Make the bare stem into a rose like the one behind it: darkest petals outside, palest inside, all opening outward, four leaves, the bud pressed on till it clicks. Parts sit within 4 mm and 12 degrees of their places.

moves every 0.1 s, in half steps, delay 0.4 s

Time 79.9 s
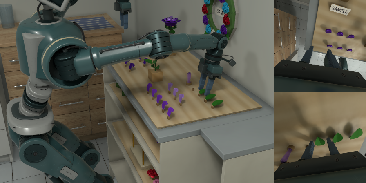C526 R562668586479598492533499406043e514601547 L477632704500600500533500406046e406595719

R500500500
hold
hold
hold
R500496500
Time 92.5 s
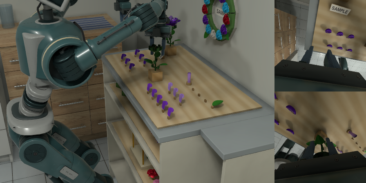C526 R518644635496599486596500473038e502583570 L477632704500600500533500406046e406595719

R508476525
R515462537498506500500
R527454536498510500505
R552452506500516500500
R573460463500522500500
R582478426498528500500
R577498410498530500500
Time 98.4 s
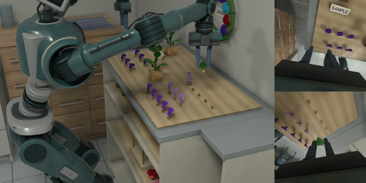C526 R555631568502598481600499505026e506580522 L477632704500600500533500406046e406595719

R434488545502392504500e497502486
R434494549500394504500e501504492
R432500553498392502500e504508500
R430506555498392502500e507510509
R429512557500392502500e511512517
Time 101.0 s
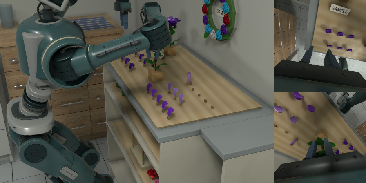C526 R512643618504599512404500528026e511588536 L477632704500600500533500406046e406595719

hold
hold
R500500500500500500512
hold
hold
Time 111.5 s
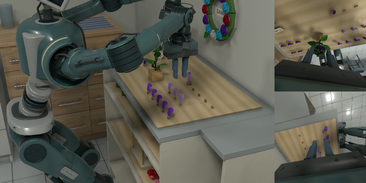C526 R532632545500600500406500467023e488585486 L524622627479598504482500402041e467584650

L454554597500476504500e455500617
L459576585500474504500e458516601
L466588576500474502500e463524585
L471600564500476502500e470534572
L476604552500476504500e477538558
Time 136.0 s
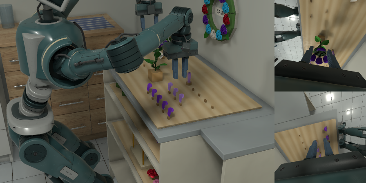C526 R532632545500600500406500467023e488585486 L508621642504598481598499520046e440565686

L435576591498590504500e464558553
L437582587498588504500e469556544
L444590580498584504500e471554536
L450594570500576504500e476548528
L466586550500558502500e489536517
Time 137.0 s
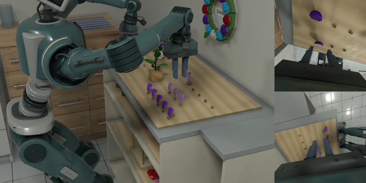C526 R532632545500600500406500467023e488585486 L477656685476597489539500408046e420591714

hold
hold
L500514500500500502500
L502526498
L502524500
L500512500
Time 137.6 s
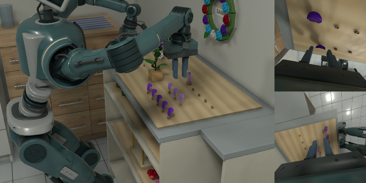C526 R532632545500600500406500467023e488585486 L476660686475596491533500406046e420593715

hold
hold
L500500500500500500481
hold
hold
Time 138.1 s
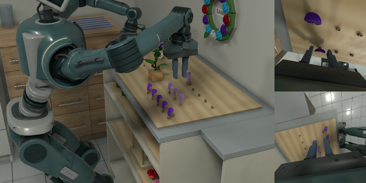C526 R532632545500600500406500467023e488585486 L476664686474596491533500406046e422595715

hold
hold
hold
hold
L500496500500500500497
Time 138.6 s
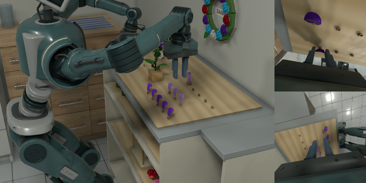C526 R532632545500600500406500467023e488585486 L476664686474596491533500406030e422595715

L500490500
L500482500
L500478500
L500466500
L500452500
L504434494500496500500e497470492
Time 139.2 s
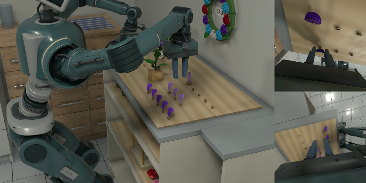C526 R532632545500600500406500467023e488585486 L476662685474596491533500406029e421594715

L511424487500492500500e505464486
L527412468502486498500e520458477
L542408451502482498500e535454467
L555412436502478496500
L562420427502476496500
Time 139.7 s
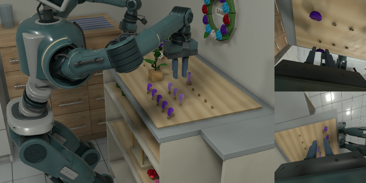C526 R532631545500600500406500467023e488585486 L478648684475596490536500407029e421588713

L566428423502476496500
L570436419502476496500
L575444415502474496500e564466423
L575450413502474498500e565470415
L577456412502476496500e565480407
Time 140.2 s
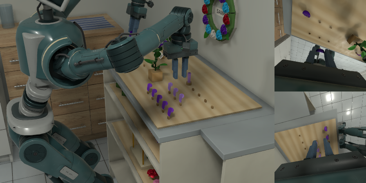C526 R532632545500600500406500467023e488585486 L490628670479597488551501414029e430579705

L577468412502478496500e566492403
L573486417502482496500
L562504429502486498500
L540524455502490498500
L517534481
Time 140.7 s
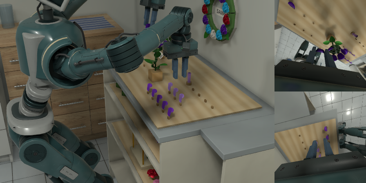C526 R532632545500600500406500467023e488585486 L510614647485598487569501428029e447572684

L504528498
L500514502
hold
L500500500
hold
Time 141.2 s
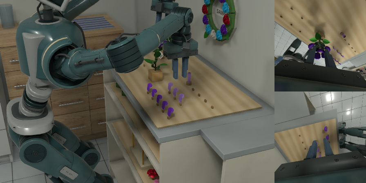C526 R532632545500600500406500467023e488585486 L521618635487598487576502435029e458575667

hold
L500514502500500498500
L500526502
L502528502498500498500
L502522502e497502508
L500516500
hold
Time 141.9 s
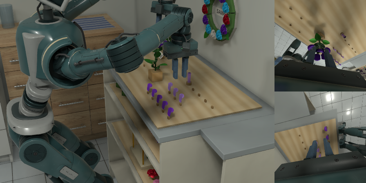C526 R532632545500600500406500467023e488585486 L521621635488598487576501435029e458576670

L500508500
L500508500
hold
hold
L500496498
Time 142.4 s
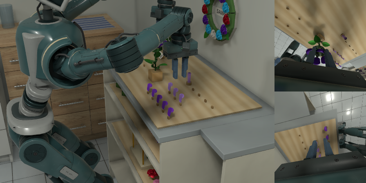C526 R532631545500600500406500467023e488585486 L521624635489598486576499435029e458576671

L500486498
L500476498
L498474500
L498482500
L500490498
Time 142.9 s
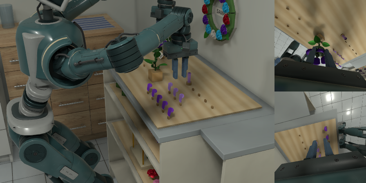C526 R532632545500600500406500467023e488585486 L521624635489598486576500435029e458576671

hold
hold
hold
L500514502504500496500
L500526502507500490500
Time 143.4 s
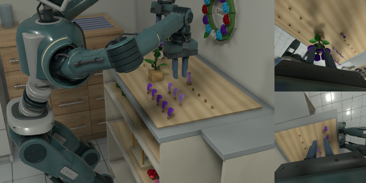C526 R532632545500600500406500467023e488585486 L521619635489598486576500435029e458575669

L500526502507500492500
L500520500
L502514500
L500510500
hold
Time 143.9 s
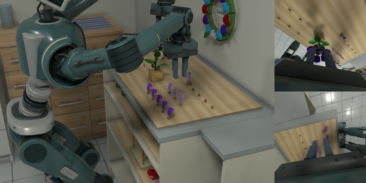C526 R532632545500600500406500467023e488585486 L521622635492599489576499435029e457575671

hold
hold
L500500500500500500512
hold
hold
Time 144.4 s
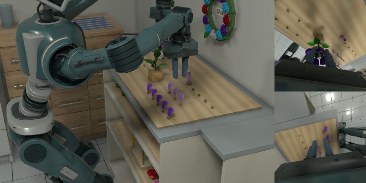C526 R532631545500600500406500467023e488585486 L521625635493599490576499435029e457575672

hold
hold
hold
L500484502500502500500
L499468512500504500500e494486496
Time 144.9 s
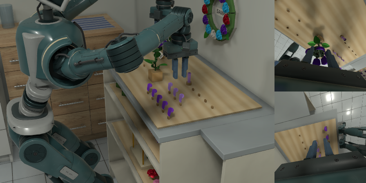C526 R532632545500600500406500467023e488585486 L521625635493599490576499435041e457575672

L485468543498508502500e480484521
L468482578498512502505e466492556
L458508603496516504500e458504577
L455528611496520506500e456516581
L453544611496524506500e456524579
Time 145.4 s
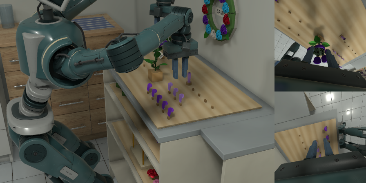C526 R532632545500600500406500467023e488585486 L520620639492599490574499432041e455573673

L456552609498526506500e458530571
L456558607498526506500e461534563
L458564603498524506500e463538557
L458570601497524508500e466540550
L460574597497524508500e471540542
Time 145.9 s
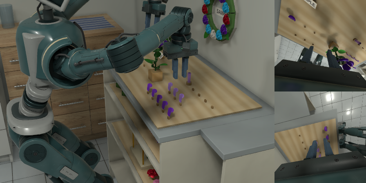C526 R532632545500600500406500467023e488585486 L509626664487598488561499421046e446576689

L463582587498522506500e473540536
L468586578500520504500
L478578554500516504500
L488564531500510502500
L495538514
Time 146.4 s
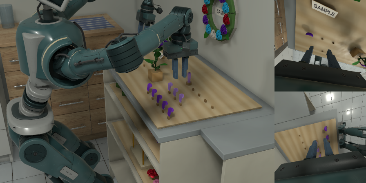C526 R532632545500600500406500467023e488585486 L498644690478597489543499410046e436586704

L498516506500502500500
L500504500
hold
hold
hold
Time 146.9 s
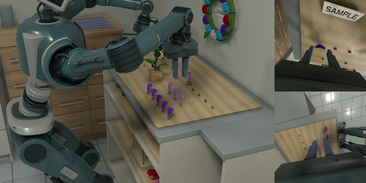C526 R532631545500600500406500467023e488585486 L494660701475596491533499406046e433595709

hold
L500512500
L502524500
L500522502
L500512500
L500504500
hold
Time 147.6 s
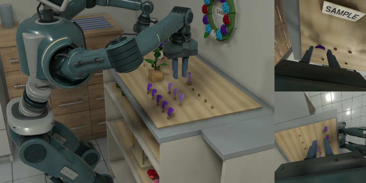C526 R532632545500600500406500467023e488585486 L494661700475597491533500406046e433595709

L500500500500500500481
L500500500
hold
hold
hold
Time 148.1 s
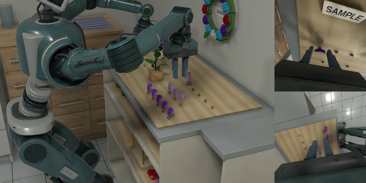C526 R532632545500600500406500467023e488585486 L494664701475596491533500406046e434597709

hold
hold
L500494500500500500497
L500490500
L500484500
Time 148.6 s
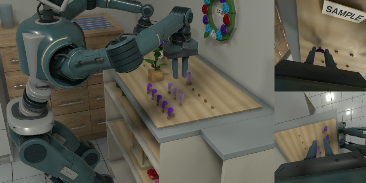C526 R532632545500600500406500467023e488585486 L494664701475596491533500406029e434597709

L500478500
L500464500e498480496
L500452500500504500500e498474494
L500436498500522500500e499470490
L500424494500542500500e501470488
L502408480500570498500e505460482
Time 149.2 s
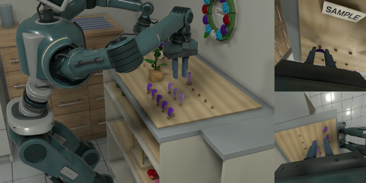C526 R532632545500600500406500467023e488585486 L494661701475596491533500406029e433596709

L505400466500594498500e506452476
L508402454500606498500e506452472
L510414447500608498500e506460474
L511426441498608498500e502452470
L513432437498608498500e500452470
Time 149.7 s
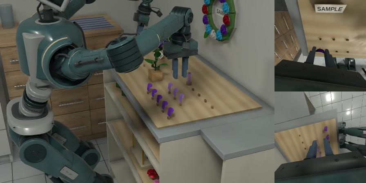C526 R532631545500600500406500467023e488585486 L494644699474597498504499400029e433587707

L513438433498610500500e500464474
L515446429498608500500e504478480
L516452425498608500500e505484482
L514454421498608500500e507486483
L514460417498610502500e511490483
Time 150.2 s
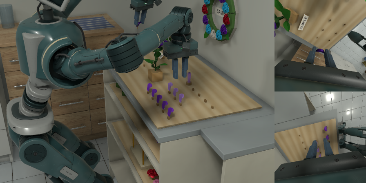C526 R532632545500600500406500467023e488585486 L497621685486597518420500441029e434575699

L517466413496608502500e517494481
L517472407496608502500e524498478
L513480403498608502500e528502474
L514494395500610502500e536508471
L514512393500606504500e542516469
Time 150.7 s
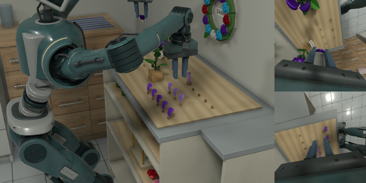C526 R532631545500600500406500467023e488585486 L501608665507598521406499535029e436570694

L511540409500596504500e541530483
L507564434498582502500e534542499
L503566466498554500500e519538510
L501552490500526500500
L500528500500508500500
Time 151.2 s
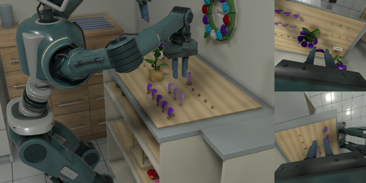C526 R532631545500600500406500467023e488585486 L505605638518598506476498597029e444571687

L502512500
L500504500
hold
hold
hold
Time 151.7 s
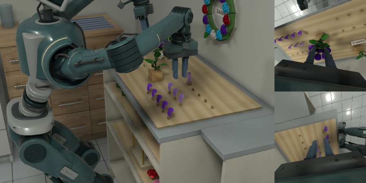C526 R532632545500600500406500467023e488585486 L506618629518598498519499598029e449579688

L502514504
L502526504500498502500
L502528504
L500522500
L500514500
L500508500
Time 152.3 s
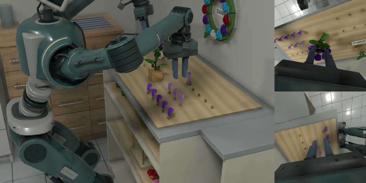C526 R532632545500600500406500467023e488585486 L506621630518598498519499598029e450581688

hold
hold
hold
L500502500500500500512
hold
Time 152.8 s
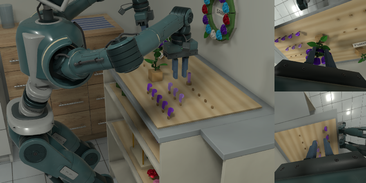C526 R532632545500600500406500467023e488585486 L506625630517599498518499598029e450583689

hold
L500502500
hold
hold
R493484512 L498484502
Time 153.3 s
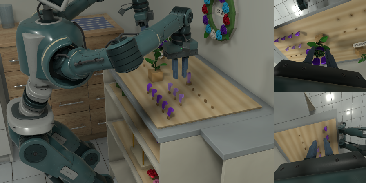C526 R532631545500600500406500467023e488585486 L506625630517598498518499598041e450583689

R484474527500500502500 L493466508
R467486560498500506500 L483456537500500502500e475482518
R453510589497500508500 L475458570500500504500e459490539
R444534604495500510500 L464472598500500506500e446502556
R442550606497500512500 L459486611501500508500e437512561
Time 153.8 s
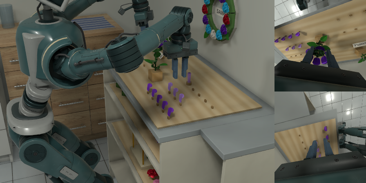C526 R532631546500600500406500467023e488585486 L506624630517599498518499598041e450582689

R444562602497500514500 L457500615501500508500e435520561
R446570598497500514500 L457508617501500508500e433526559
R449576592497500512500 L455514617501500508500e434528553
R454580583497500510500 L455518617503500510500e434530545
R465576564499500508500 L457524615503500510500e435530539
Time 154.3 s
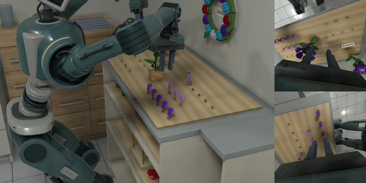C526 R520634567493600497406492467023e495577500 L498615649513599498518500598041e439581700

R479564542 L459528615501500508500
R490538519502502502500 L460534609502500506500
R498518506 L460540601502500506500
R500504500500500502500 L473538570502500506500
L485530541
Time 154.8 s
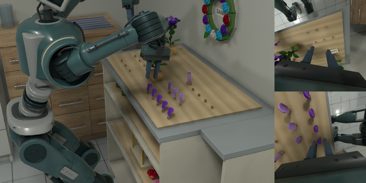C526 R508654590483598493407482467023e505578522 L487619679505600499518500598041e421589713

L494524524e497536508
L493522517e507556509
L495516512e510544505
L500508504
hold
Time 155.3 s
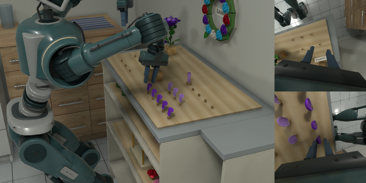C526 R507659592482598494407481468023e507580526 L478629702500600499518500598041e409599719

hold
L500500500
hold
R502506502
R504518504498500500500
